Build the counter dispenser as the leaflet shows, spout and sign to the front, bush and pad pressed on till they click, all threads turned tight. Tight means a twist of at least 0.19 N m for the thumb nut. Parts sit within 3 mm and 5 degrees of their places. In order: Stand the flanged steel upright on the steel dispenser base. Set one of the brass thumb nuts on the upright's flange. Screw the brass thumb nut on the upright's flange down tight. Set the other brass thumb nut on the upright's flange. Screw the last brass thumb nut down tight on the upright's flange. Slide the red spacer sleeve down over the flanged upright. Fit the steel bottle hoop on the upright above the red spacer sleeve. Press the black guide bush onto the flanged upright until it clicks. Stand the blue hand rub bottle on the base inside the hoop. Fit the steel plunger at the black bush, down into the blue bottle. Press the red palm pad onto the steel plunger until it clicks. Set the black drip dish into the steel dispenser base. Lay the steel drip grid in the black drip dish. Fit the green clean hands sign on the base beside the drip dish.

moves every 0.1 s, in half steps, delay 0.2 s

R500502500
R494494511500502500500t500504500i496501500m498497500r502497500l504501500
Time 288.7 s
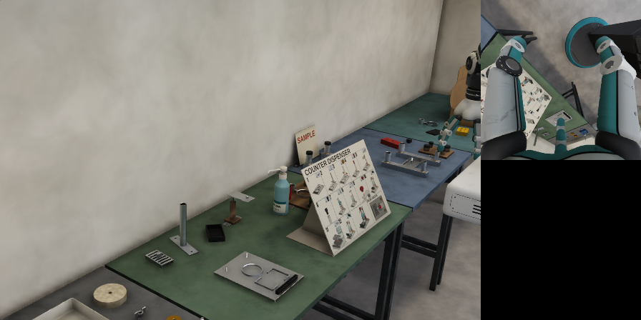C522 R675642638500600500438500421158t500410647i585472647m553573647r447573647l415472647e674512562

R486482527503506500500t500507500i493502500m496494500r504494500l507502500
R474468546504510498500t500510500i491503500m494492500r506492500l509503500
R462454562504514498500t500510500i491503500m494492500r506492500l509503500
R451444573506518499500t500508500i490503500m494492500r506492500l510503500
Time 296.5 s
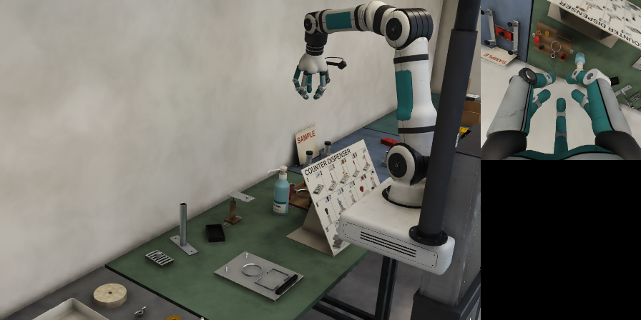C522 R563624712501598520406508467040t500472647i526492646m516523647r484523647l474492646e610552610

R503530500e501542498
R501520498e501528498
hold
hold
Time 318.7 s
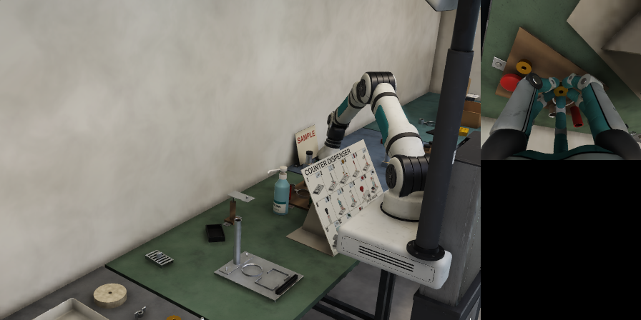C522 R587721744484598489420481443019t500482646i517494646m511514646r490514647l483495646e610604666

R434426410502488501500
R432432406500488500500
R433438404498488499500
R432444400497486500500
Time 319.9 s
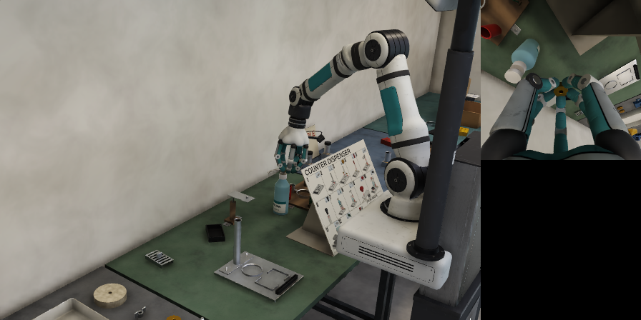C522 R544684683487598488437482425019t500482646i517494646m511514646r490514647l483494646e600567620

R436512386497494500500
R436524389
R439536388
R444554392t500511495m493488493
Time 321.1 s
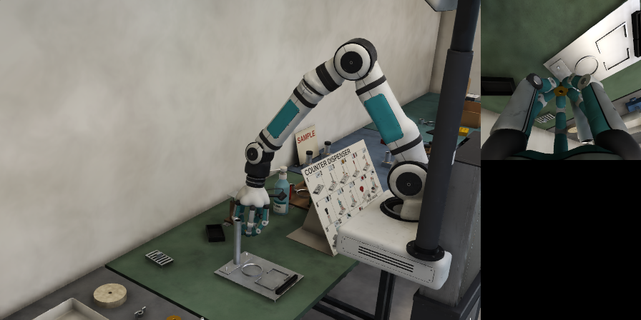C522 R511715623489598485441481421019t500482647i517494646m511514646r490514647l483494646e576574608

hold
hold
hold
hold
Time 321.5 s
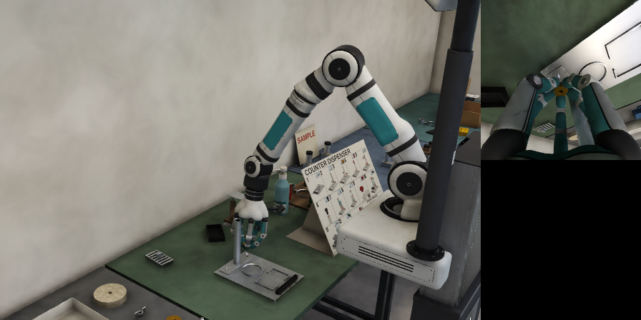C522 R511723622489598485441481421019t500482647i517494646m511514646r490514647l483494646e571578610

hold
R503502503
hold
Rt500511494m492489493r509487492l515503491
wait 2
R503502500
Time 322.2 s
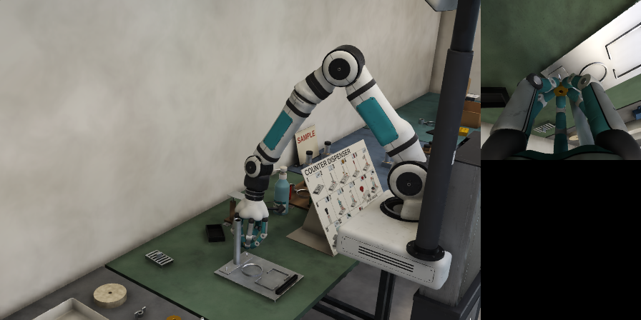C522 R511724623489598485441481421019t500482647i517494646m511514646r490514647l483494646e571578611

R504506501
R503510503
R503512503
R502512501
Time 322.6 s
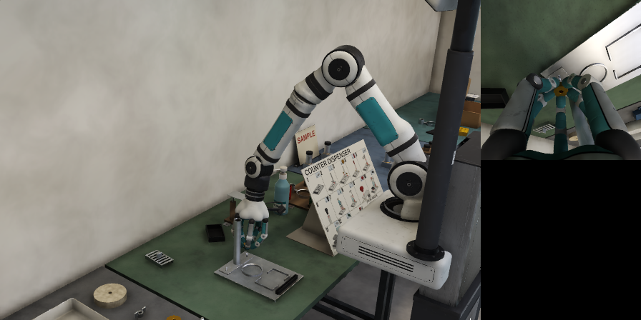C522 R511724623489598485441481421019t500482646i517494646m511514646r490514647l483494646e571578611

R504512501
R504510501
R503510500
R500510500
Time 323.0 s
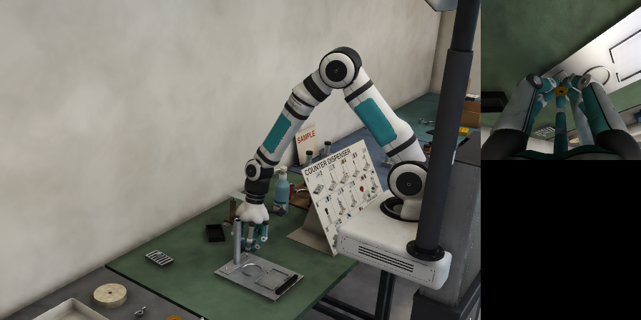C522 R511727623489598485441481421019t500482646i517494646m511514646r490514647l483494646e569580611

R500510500
R502510501
R503512500
R503512500
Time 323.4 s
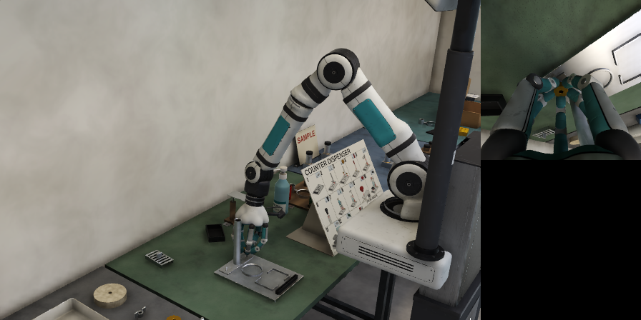C522 R511729623489598485441481421019t500482646i517494646m511514646r490514647l483494646e568581612

hold
hold
R502500501
hold
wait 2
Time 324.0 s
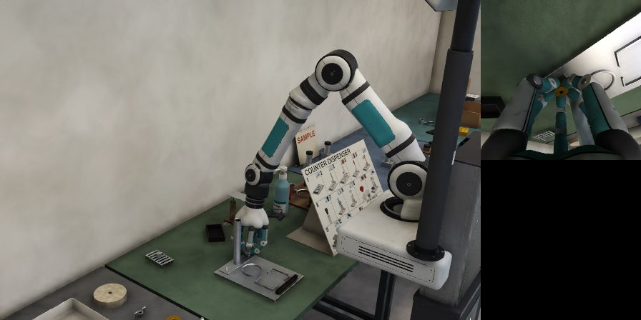C522 R511730623489598485441481421020t500483646i517495646m511515647r490515647l484494646e567582612

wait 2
R503502503t500505497i493502496m496494496r505493495l507502496
Rt500499500i499500500m500499500r500499500l501500500
Ri501500500m501500500r499500500l499500500
Rt500499500l499499500
Rt500499500i500499499m500500499r500500499
Rt500499500i501499500m500500499r499500500l499499500
Rt500495500i505498500m502503499r497504499l496498500
Rt500492500i508497500m505507499r494508499l492497500
R503500500r495507499l493498500
Rt500495500m503504500r497504499
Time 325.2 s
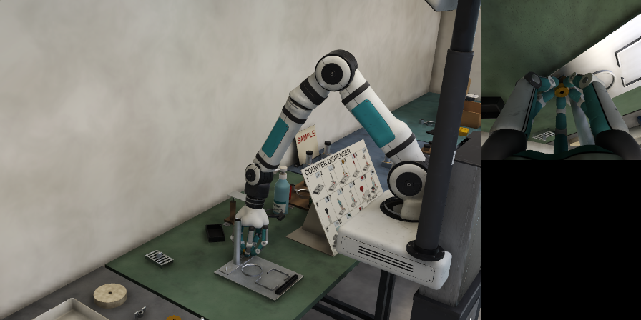C522 R511730623489598485441481421027t500480646i520494646m513518647r488517648l481493646e567582613

Rm500501500r499501500
Rm499499500
R502500501496500502500
R502498501491500505500r500499500
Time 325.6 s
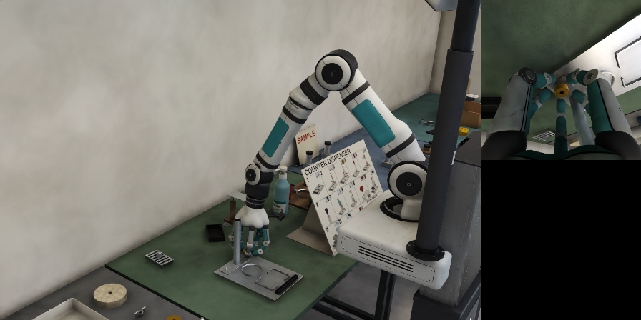C522 R511730623489598485441481421041t500472646i526492646m517523646r483523646l474491646e567582613

R503498503482500509500
R505496504473500511500
R503494505466500513500
R503494505464498512500
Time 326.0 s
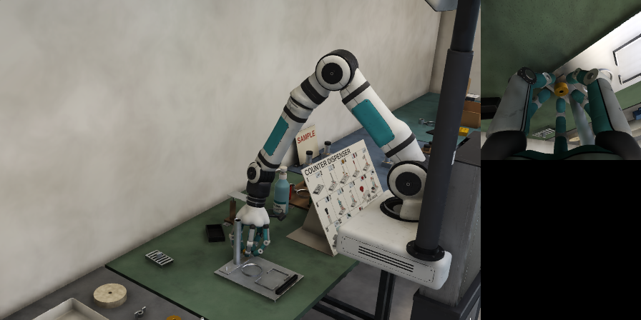C522 R511730623486596478442474423040t500472646i527491646m516523646r483523646l474491646e568582615

R503496505464498509500
R502496507464498507500
R502498507465496505500
R503498505467496502500
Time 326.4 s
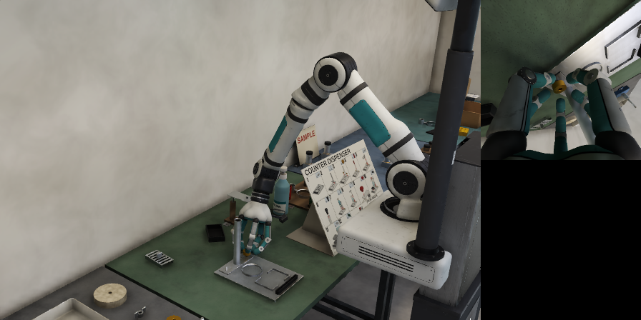C522 R512728623478586454446450432040t500472646i527491646m516522646r483523646l474491646e568586624

R502498504474496500500
R502500501484498500500
R499502494493498499500
R497502485
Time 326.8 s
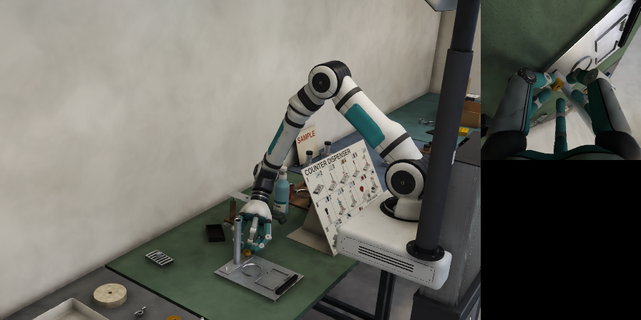C522 R512727624478573435448435444040t500472646i527491646m516522646r483523646l474491646e566594633

R497500482494518482500
R499500489485548455500
R499500494481568435500t500501500
R501502498478576428500t500503499i496501498m498497499r503497498l505501498
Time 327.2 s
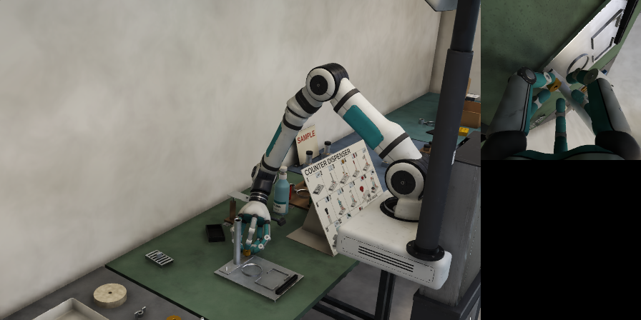C522 R511727622479571433443435450041t500471646i527491646m516522646r483523646l474491646e565595633

R504502498477578427500t500505498i492503497m496494497r505493497l510500497
R505502497477578427500
R507502495477576427500t500498501i503499502m502503502r498503502l500496501
R506502492475576426500l500493502
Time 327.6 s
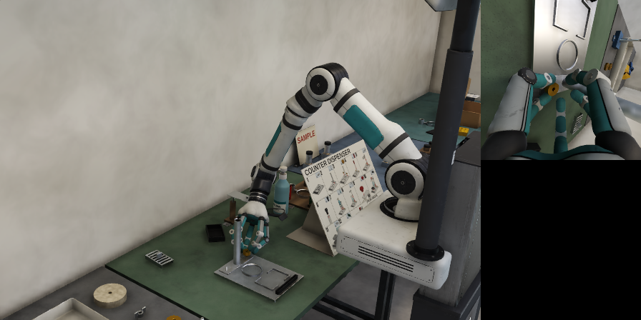C522 R510727622479571433404471500035t500474645i524492645m514520645r485520645l472499645e565595633

R505502491475578426500l501490502
R504502493475578426500l503490502
R503502497477576427500l504491500
R505504497477576427500l502498500
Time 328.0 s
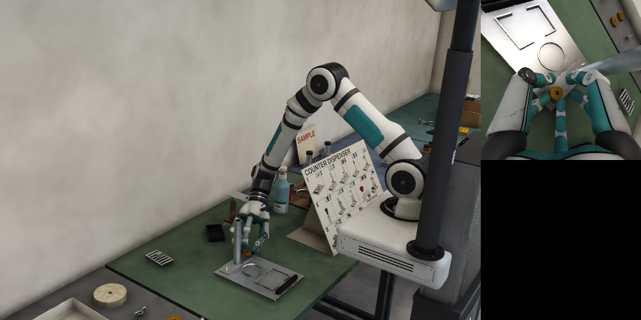C522 R511727622479571433420526553039t500472646i526492647m516522647r484523647l470496647e565594633

R505504494475578426500r495495500l501501499
R506504492475578426500r493493500
R505504491475576426500r492492501
R504504493476576429500r495493500
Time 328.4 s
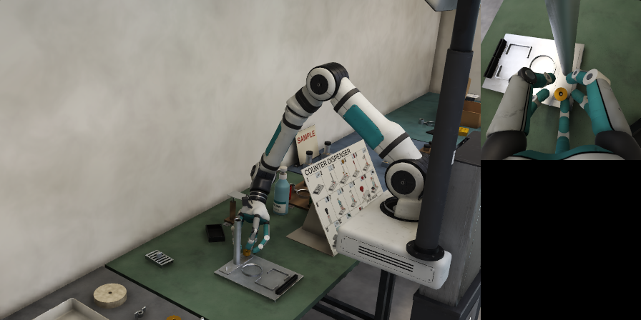C522 R510727622479571433484565574042t500472646i526492647m516523647r489528646l473490647e565594633

R503502497477578427500r499498500
R504502498477578427500r501501500
R505502497477576427500m496501500r502502500
R507504495475576426500m493503500
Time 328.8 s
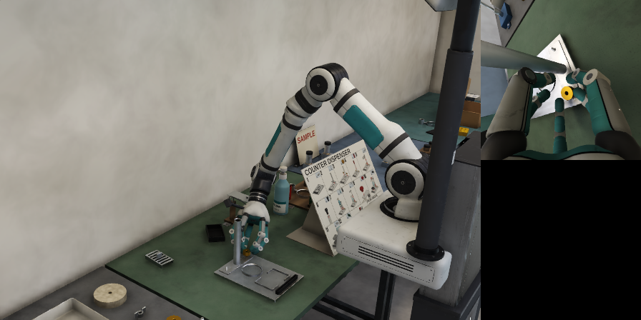C522 R510727622479571433558564550041t500472646i526492647m522520647r482521647l474491646e565595633

R506504492475576426500m492504500
R505502491475576426500m491504500
R502502494477578427500m491503500
R503502497477578427500m498501500
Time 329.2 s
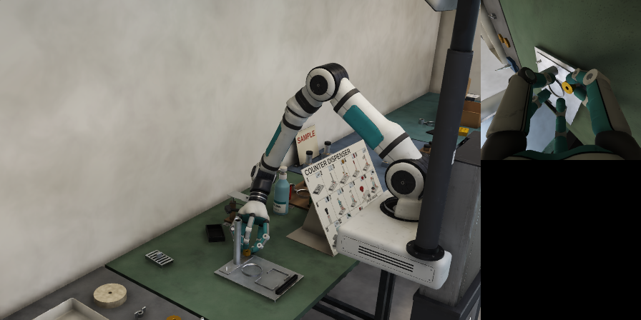C522 R511727622480571433597524495041t500472646i526491647m521521647r483523647l474491646e565595633

R505502497477576427500i500505499m501500500
R507502495475576426500i501509500
R506504492480560442500i502511500
R504504493490530471500i501512500
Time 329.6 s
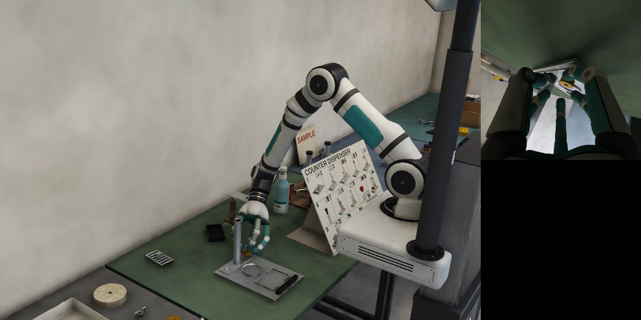C522 R510727622479571433577469443040t500472646i525483646m515523646r484523647l474491646e565595633

Ri499509499
R501500498i499503500
Ri499498500
Rt500501500i499496500
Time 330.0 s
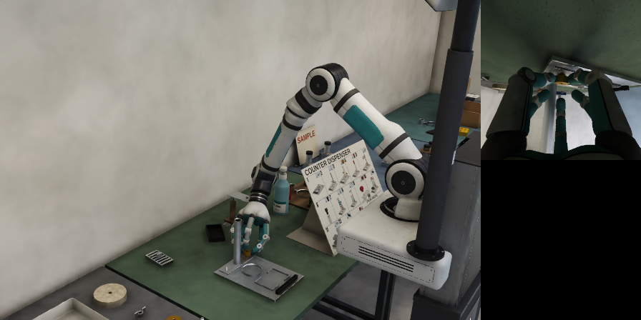C522 R511727621479571432548447430040t500472646i528495646m516523646r484523647l474491646e565595633

R502500501
R505500509i499497500
R506502518501494506500
R506502515509470530500
R503502505517442555500
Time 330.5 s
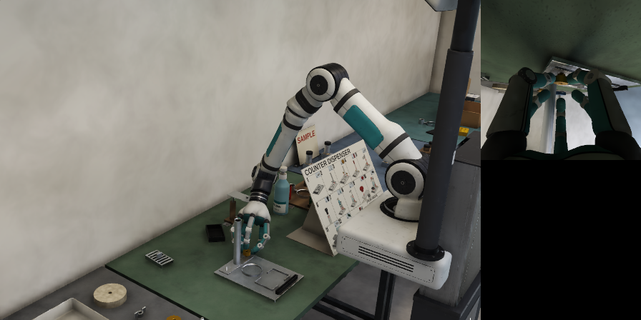C522 R511727623479571432549447430040t500472647i527491646m516523646r484523647l474491646e565595633

R503500500521428569500
R503500500521424572500
R502500501523424573500
R500502500523426573500
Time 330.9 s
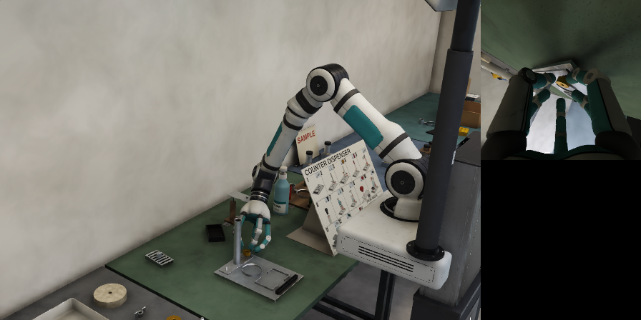C522 R512727624479570432588483456040t500472647i526491646m516523646r484523647l474491646e565596634

R501500498522426572500
R503500500522426572500
R502500501523424573500
R502502501523424573500
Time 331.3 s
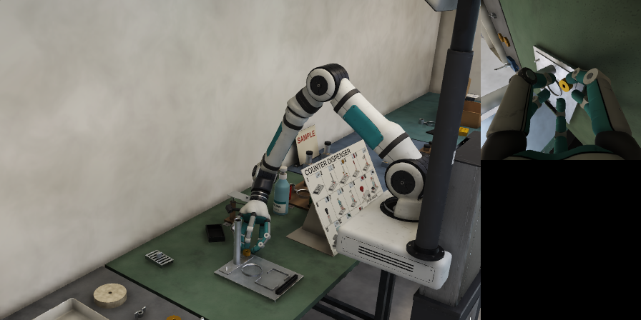C522 R512727624479570432592537510040t500472647i526491646m516523646r484523647l474491646e565596634

R501502498523426570500
R501500498523426570500
R501500498522424572500
R503500500522424572500
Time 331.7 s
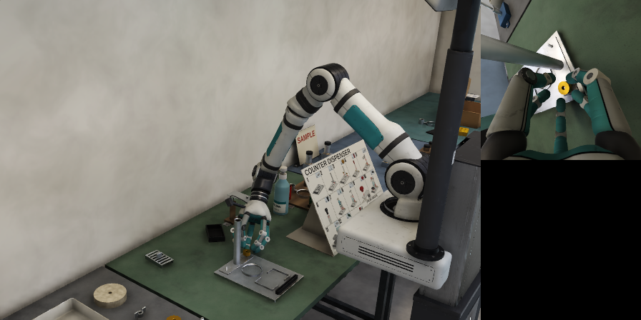C522 R512727624479571433543568559040t500472647i526491646m516523646r484523647l474491646e565595634

R502500501522424572500
R502500501522426572500
R501502498522426572500
R501502498522424572500
